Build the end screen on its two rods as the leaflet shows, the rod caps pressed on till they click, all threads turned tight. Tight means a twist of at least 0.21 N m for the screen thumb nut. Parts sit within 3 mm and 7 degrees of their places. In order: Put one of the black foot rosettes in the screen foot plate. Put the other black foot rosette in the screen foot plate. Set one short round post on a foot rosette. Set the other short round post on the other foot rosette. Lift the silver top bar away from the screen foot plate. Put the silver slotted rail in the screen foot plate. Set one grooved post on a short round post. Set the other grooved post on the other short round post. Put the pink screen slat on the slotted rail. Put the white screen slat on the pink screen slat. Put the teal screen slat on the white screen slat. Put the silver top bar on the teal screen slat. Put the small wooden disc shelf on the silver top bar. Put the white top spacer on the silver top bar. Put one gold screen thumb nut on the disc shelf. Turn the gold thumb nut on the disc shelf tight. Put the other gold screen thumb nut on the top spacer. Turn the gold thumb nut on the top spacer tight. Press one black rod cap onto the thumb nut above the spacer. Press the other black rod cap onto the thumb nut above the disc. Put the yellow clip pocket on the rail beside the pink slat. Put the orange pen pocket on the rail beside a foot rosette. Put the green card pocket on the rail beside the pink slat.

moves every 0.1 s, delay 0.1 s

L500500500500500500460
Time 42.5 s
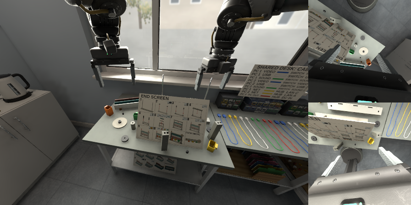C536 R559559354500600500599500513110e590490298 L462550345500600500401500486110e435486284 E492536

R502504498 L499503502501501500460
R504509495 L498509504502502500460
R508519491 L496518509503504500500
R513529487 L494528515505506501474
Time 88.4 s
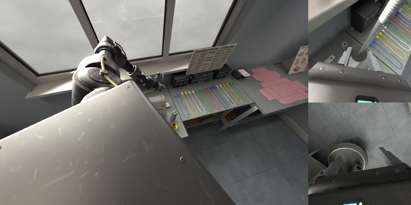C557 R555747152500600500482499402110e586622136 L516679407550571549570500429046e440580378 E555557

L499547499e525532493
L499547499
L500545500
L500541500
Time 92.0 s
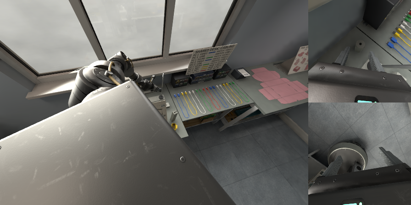C557 R555747152500600500482500402110e586622136 L509702425550571550570500429057e451596374 E555557

L513519514
L510514510
L507510507
L504505504
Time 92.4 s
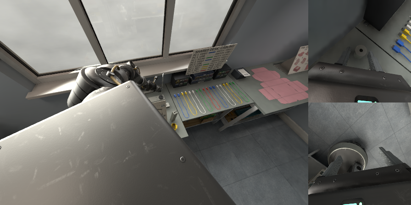C557 R555747152500600500482499402110e585622136 L514710430550571549570500429051e461606368 E555557

hold
hold
hold
L500500500500500500460
L500500500500500500460
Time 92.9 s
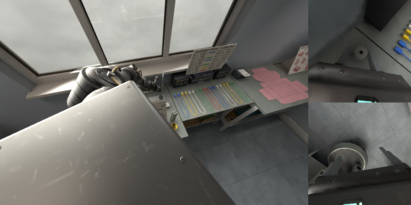C557 R555747152500600500482500402110e586622136 L515711431550571550570500429051e464609367 E555557

L500500500500500500460
L499500500500500500460
L499500500500500500469
hold
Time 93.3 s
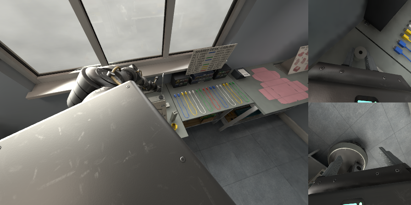C557 R555747152500600500482500402110e586622136 L515711431550571550570500429031e464609367 E555557

L498497498
L495493495
L491486491
L487480487
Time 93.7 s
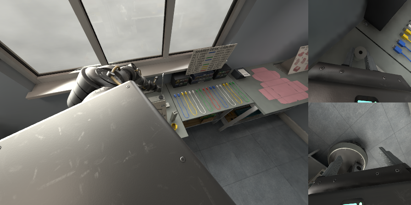C557 R555747152500600500482499402110e585622136 L513709430550571550570500429031e459604370 E555557

L485475484500501500500
L486473483500502500500
L489466485500504500500
L492457486500506500500e470460510
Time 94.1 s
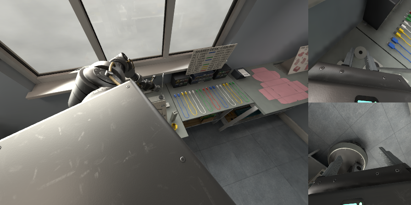C557 R555747152500600500482500402110e586622136 L508699423551571549569501428030e447591375 E555557

L494450486500508499500e467456507
L495448485500510499500
L495447485500510499500
L497446486500510499500
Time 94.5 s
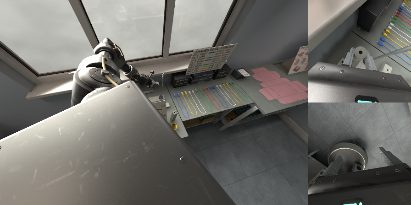C557 R555747152500600500482499402110e585622136 L505681418555571544562501421030e436577377 E555557

L498446487500511500500
L498446487500512500500
L499447487500511499500
L500446486500510499500
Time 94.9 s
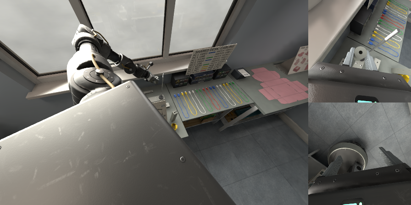C557 R555747152500600500482499402110e585622136 L504656411562570534548501412030e416561371 E555557

L503446486500510499500
L508446486500511499500
L516452490500510500500
L526459496500508500500
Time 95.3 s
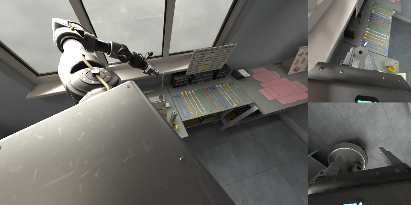C557 R555747152500600500482500402110e586622136 L506633405568569525534501406030e408555366 E555557

L530474502500507500500
L526491505499505500500
L516504504499503500500
L506508502500501499500
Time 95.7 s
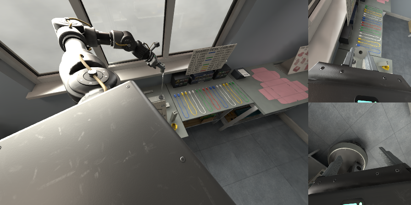C557 R555747152500600500482500402110e585622136 L515625406569570519526500404031e412556369 E555557

L500508500
L499508500
L500506500
hold
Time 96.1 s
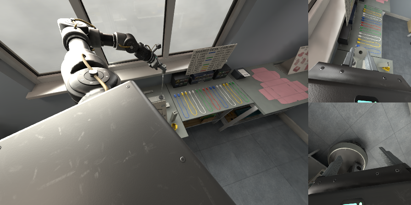C557 R555747152500600500482500402110e586622136 L517628406570569518525500403031e415557371 E555557

L501501500
hold
hold
L499502500
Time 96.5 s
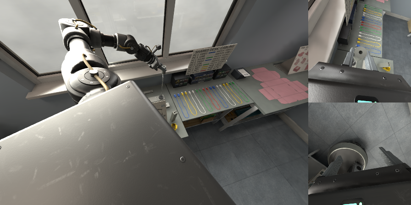C557 R555747152500600500482499402110e585622136 L517629406570569518525500403030e415557371 E555557

L500505500
L500507500
L500507500
L500507500
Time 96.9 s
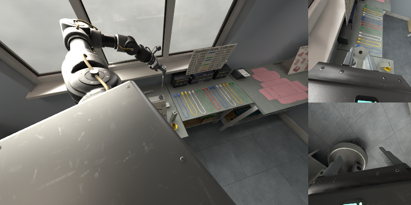C557 R555747152500600500482500402110e585622136 L517631406570569518525500403030e415558371 E555557

L500507499
L499511499
L499513500
L499513500
